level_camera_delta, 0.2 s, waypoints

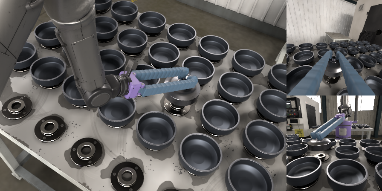R 218 725 701, 78 36 50, 54 0 -84, 25. Camera 1706, 5 77 64, 100 -7 0

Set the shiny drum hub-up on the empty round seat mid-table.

R499513500499500501475
